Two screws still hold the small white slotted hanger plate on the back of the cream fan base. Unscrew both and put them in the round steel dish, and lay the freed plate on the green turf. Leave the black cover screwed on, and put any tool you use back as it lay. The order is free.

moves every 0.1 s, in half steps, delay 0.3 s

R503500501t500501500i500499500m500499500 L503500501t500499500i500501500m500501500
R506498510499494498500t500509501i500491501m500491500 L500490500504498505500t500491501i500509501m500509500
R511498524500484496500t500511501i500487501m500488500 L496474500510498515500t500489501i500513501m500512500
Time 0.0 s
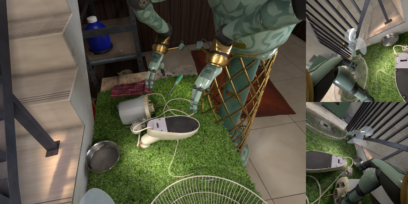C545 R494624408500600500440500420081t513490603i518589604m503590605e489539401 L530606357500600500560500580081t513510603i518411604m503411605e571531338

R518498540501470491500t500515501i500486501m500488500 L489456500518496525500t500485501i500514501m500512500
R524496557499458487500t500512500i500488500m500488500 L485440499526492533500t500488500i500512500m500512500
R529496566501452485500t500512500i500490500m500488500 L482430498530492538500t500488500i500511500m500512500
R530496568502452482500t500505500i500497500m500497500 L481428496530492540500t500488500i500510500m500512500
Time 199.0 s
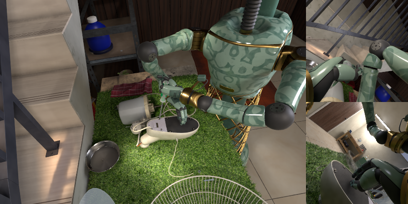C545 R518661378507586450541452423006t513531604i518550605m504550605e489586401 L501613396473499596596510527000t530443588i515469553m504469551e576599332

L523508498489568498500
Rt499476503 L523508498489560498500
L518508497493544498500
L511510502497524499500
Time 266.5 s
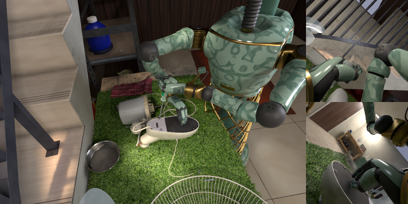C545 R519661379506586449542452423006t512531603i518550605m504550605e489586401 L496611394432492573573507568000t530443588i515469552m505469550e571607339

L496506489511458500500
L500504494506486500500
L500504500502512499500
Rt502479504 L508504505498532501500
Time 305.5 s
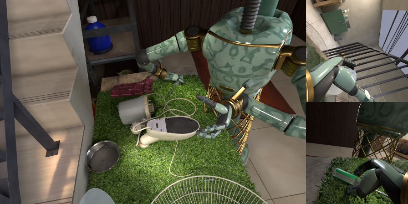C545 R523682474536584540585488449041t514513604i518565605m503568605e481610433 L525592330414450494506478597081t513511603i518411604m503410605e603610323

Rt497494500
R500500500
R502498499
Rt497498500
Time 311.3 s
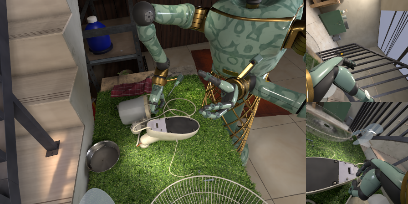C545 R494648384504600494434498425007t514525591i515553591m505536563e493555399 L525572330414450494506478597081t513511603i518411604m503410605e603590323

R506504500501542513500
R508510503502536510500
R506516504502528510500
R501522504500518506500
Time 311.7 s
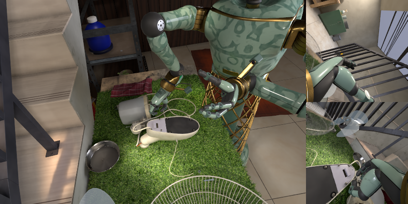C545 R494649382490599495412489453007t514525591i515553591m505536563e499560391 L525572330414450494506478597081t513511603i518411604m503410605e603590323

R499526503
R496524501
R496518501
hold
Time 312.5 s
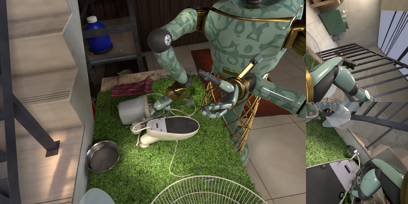C545 R494656383484599498406484470007t514525591i515553591m505536563e501569387 L525572330414450494506478597081t513511603i518411604m503410605e603590323

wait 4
R501504502
R500510500501502502500
R500514500
R498514501
R499514503
R500510500
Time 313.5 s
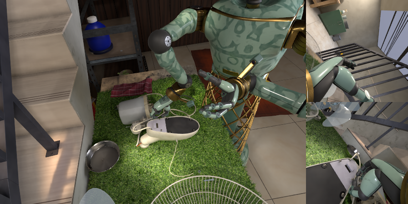C545 R494658382484599498406484470007t514525591i515553591m505536563e502571387 L525572330414450494506478597081t513511603i518411604m503410605e603590323

R500506500
R501504502
hold
Ri500501500
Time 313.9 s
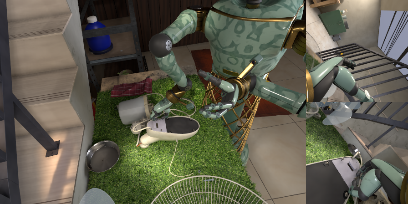C545 R494660382484599498406484470007t514525591i515553591m505536563e502573387 L525572330414450494506478597081t513511603i518411604m503410605e603590323

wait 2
Rt500504500i500496501
hold
Ri500496500
R503502501t500503500i500501500
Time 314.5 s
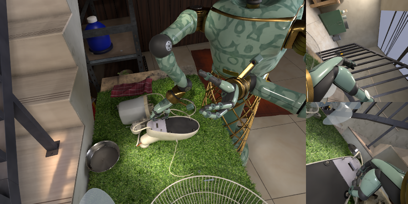C545 R494661382484599498406484470006t514526590i515553591m505536563e502573387 L525572330414450494506478597081t513511603i518411604m503410605e603590323

hold
Rt500502500i500501500
Rt500503500
Rt500503500
Rt500499500i500499500
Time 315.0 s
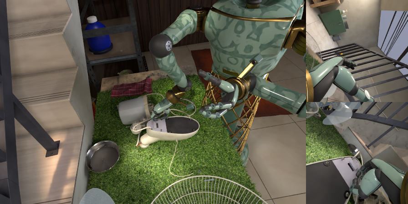C545 R494661382483599498406484470001t515530591i515552591m505536563e502573387 L525572330414450494506478597081t513511603i518411604m503410605e603590323

Rt500500498i500498499m500500498
Rm500500497
Rt500502499i500497499
Ri500498500m500500497
hold
R501500502498500501500
Ri500499500m500501499
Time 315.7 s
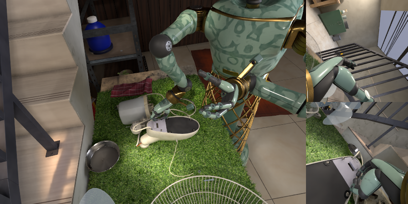C545 R494661382484599498406484470000t514531590i515551591m505536560e502573387 L525572330414450494506478597081t513511603i518411604m503410605e603590323

hold
hold
Ri500499500
hold
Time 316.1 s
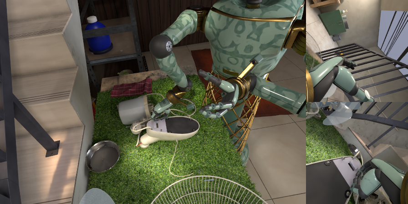C545 R494661382483599498406483470000t514532590i515549591m506537558e502573387 L525572330414450494506478597081t513511603i518411604m503410605e604590323

hold
Rt500502499
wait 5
R501498502t501502499i500499499m500500499
hold
Ri500499500
hold
hold
Rt500502500
R501498502
hold
R501496502
R503494501m500500501
R503492501
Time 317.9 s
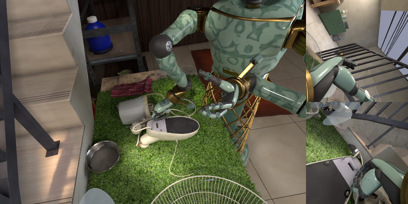C545 R494660382483599497406483470000t515532590i515549591m506537557e502573387 L525572330414450494506478597081t513511603i518411604m503410605e603590323

R503490501
R503488501
R503484501
R503484503i500499500
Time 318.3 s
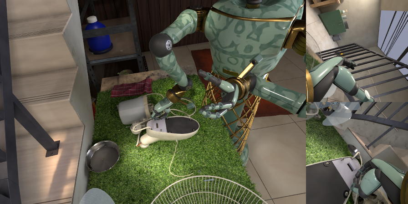C545 R494659382483599497406483470000t515533590i515548591m506537557e502571387 L525572330414450494506478597081t513511603i518411604m503410605e603590323

Rt500499501i500500501m500500502
Rt500503501i500496501m500500505
R501500502
Ri501495500
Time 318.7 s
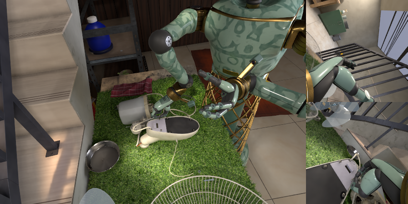C545 R495656382483599497406483470000t515534590i515548591m506537557e502569387 L525572330414450494506478597081t513511603i518411604m503410605e603590323

hold
R501502502t500498499i500500499
R501504502t500493499i499506499
R501506502t500490500i499509499
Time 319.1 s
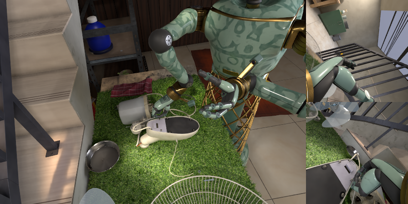C545 R495656382483599498406483470000t515535591i516545593m506537562e502569387 L525572330414450494506478597081t513511603i518411604m503410605e603590323

R501506502t500492500
R500508500t500495500
R498510501499500498500
R499510503
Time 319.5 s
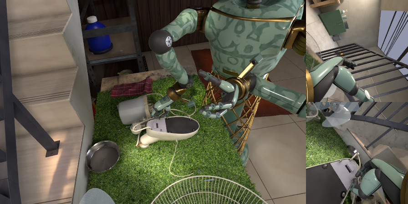C545 R495657382483599498406483470005t515527591i515552592m506537562e502570387 L525572330414450494506478597081t513511603i518411604m503410605e603590323

R501510502
R500510500
R500508500
R501506502
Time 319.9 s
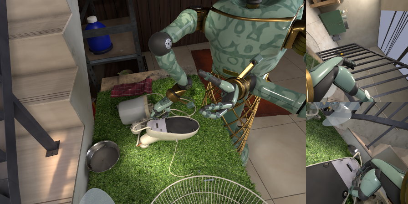C545 R494659382484599497406484471007t515526590i515554592m506537562e502572387 L525572330414450494506478597081t513511603i518411604m503410605e603590323

R501504502
hold
R501502502
hold
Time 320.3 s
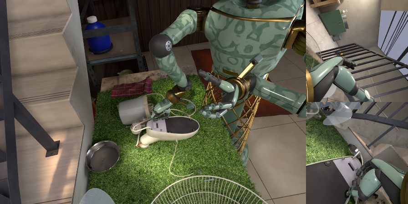C545 R494661382484599497406484470007t515526590i515554591m506537562e502573387 L525572330414450494506478597081t513511603i518411604m503410605e603590323

hold
Rt500506500i500495500
hold
R501500502t500505500i500501500
Ri500502500
Rt500498499i500498499
Rt500500498i500495499m500500498
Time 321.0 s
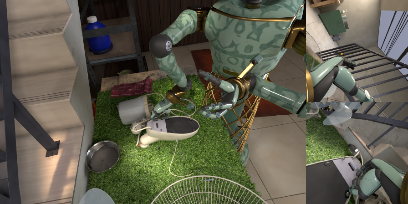C545 R494661382484599497406484471002t515530591i515552592m506537562e502573387 L525572330414450494506478597081t513511603i518411604m503410605e603590323

Rt501501498i501494498m500500497
Rt501503499
Rt500499501i500501501m500499500
Rm500500503
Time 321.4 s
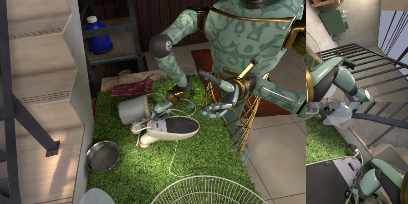C545 R494661382484599497406484470000t515530589i515549590m506537561e502573387 L525572330414450494506478597081t513511603i518411604m503410605e603590323

Rt500501500i500499501m500500501
Rt500503499i500496499m500500498
Rt500504498
Rt500504499i500496499m500500497
Rm500500497
hold
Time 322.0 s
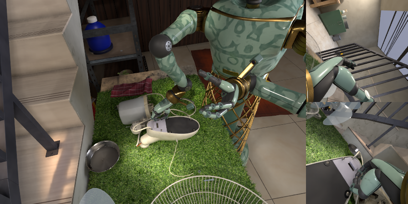C545 R494661382484599497406484470000t515531589i516547591m506537559e502573387 L525572330414450494506478597081t513511603i518411604m503410605e603590323

Rt501504499m500500497
Ri501496498
Rt501504498m500500498
Rm500500498
R500500500500496500500
R500500500503488501500
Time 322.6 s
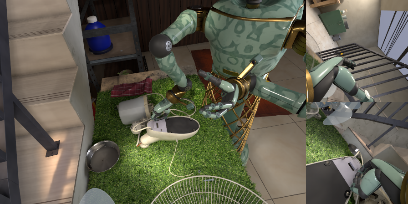C545 R494661382484599497406484471000t515532590i516546591m506537555e502573387 L525572330414450494506478597081t513511603i518411604m503410605e603590323

R501500502503482501500m500501499
R501498502504478500500
R501498502504476500500
R503496501503474501500
R503492501503476501500
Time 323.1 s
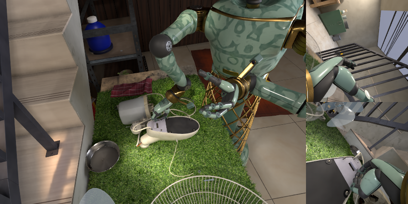C545 R494661382484599497409484461000t515532590i516546591m506537553e502573387 L525572330414450494506478597081t513511603i518411604m503410605e603590323

R503490501503482501500
R503486503503490501500t500502500i500499500
R503484503502496499500m500500502
R503484503t499498502i499501502m500499505
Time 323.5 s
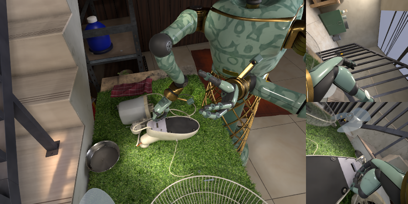C545 R494660382484599497418485444000t515534589i516545590m506538553e502571387 L525572330414450494506478597081t513511603i518411604m503410605e604590323

Rt499501501i500499501m499499509
Rt500501499i500498499
Rt500505498i501495498m500500502
Rm500500497
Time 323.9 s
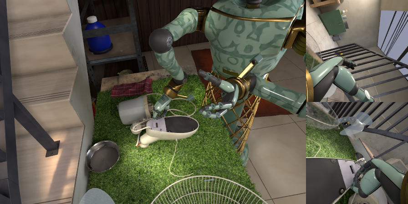C545 R495656382484599498420486442000t515533590i516545591m506537556e502568387 L525572330414450494506478597081t513511603i518411604m503410605e603590323

R501500502500504500500t500503498i500497498m500500498
R501500502498510501500t500499499i500502499
R501502502496516500500t500493501i499507500m500500502
R500504504496526500500t500491502i499509501m500499503
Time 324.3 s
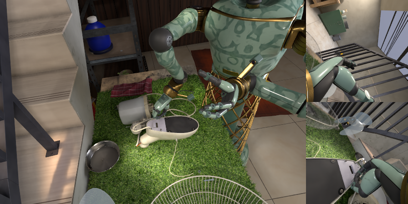C545 R494656382484599498420486442000t515535590i516544591m505536559e502568387 L525572330414450494506478597081t513511603i518411604m503410605e603590323

R498504505496530500500t500493501m500500502
R499506503496528500500t500496500m500500502
R499508503496522500500m500501501
R499510503497512499500
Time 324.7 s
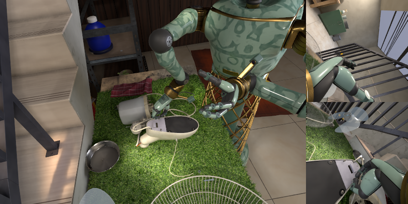C545 R494657383484599498412485456002t515529591i515551591m505536561e502569387 L525572330414450494506478597081t513511603i518411604m503410605e603590323

R499510503
R500510500
R500508500
R501504502
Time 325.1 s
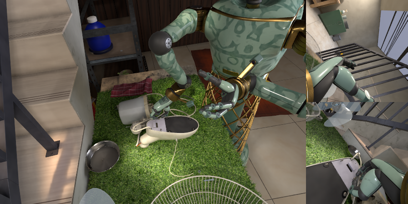C545 R494659383484599497406484468006t514526590i515553592m505537562e502571387 L525572330414450494506478597081t513511603i518411604m503410605e603590323

R501502502
R501502502
hold
hold
